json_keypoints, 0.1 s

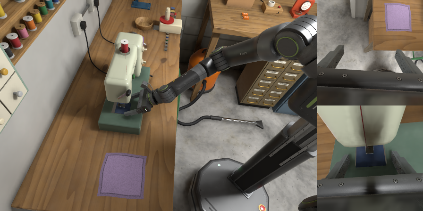R 402 -632 98, 58 -58 -58, -71 -71 0, 89. L 591 -35 294, 26 -50 -82, -75 -64 15, 110. Camera 733 -125 891, -45 -42 -79, -77 64 10
{"right": {"points": [332.2, -562.3, 167.5, 440.0, -592.9, 98.1, 363.2, -670.1, 98.3]}, "left": {"points": [559.0, 25.7, 393.2, 541.7, -76.4, 304.3, 639.6, 6.9, 284.7]}}

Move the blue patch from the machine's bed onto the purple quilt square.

{"right": {"points": [336.8, -567.9, 162.1, 444.5, -598.6, 92.7, 367.6, -675.7, 92.9]}, "left": {"points": [558.8, 25.9, 393.0, 541.6, -76.3, 304.2, 639.5, 7.0, 284.6]}}
